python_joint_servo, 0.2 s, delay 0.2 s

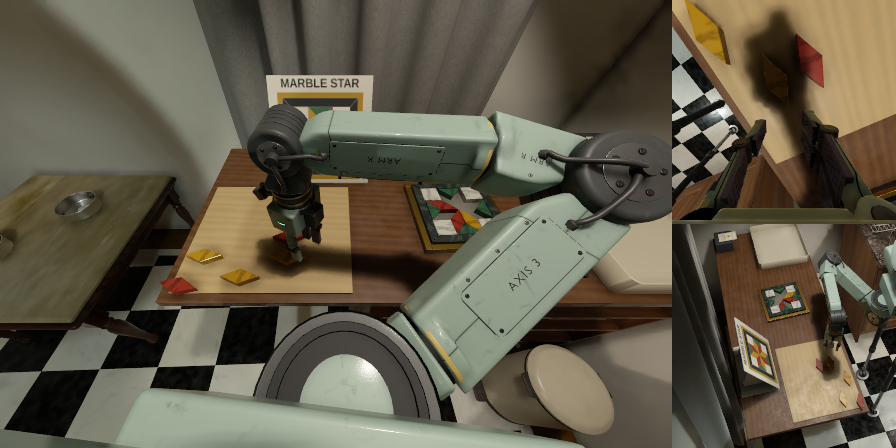R joints 55 109 -67 140 -61 89 21, 486 102 895, 0 -1 -100, 93 -37 1, 45. Torso joints 581. Base. Camera 231 7 1303, 61 6 -79, 10 -100 0
arm.servo_j([0.959, 1.906, -1.178, 2.443, -1.063, 1.559, 0.359])
arm.gripper.move(0.045)
torso.move(0.581)
base.move(0.000, 0.000, 0.000)

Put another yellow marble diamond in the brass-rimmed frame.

arm.servo_j([0.572, 1.898, -1.211, 2.392, -1.094, 1.561, 0.633])
